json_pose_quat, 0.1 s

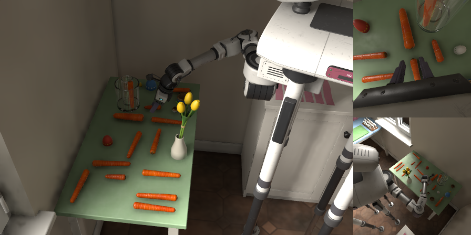R 698 -26 89, 39 14 -91, 33 -94 0, 36. Base. Camera 60 1078 1161, 32 -68 -67, -89 -45 3
{"arm": {"position": [0.698, -0.026, 0.089], "rotation": [0.035, -0.963, -0.163, -0.211], "gripper": 0.036}, "base": [0.000, 0.000, 0.000]}

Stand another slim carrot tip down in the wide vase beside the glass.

{"arm": {"position": [0.692, -0.026, 0.064], "rotation": [0.037, -0.961, -0.171, -0.214]}}
